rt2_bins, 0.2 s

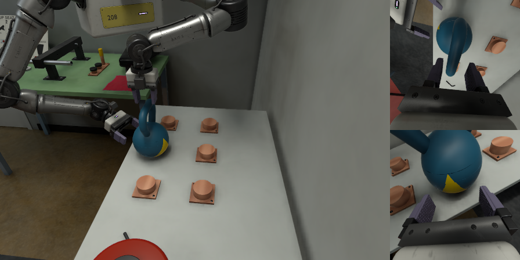R 255 -125 55, 83 42 -38, 45 -89 0, 94. L 347 -80 243, 0 0 -100, 63 78 0, 48. Base. Camera 1061 -359 653, -67 45 -59, 56 83 0

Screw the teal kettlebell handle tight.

0 128 128 128 128 128 128 0 127 128 128 128 128 128 125 128 128 128
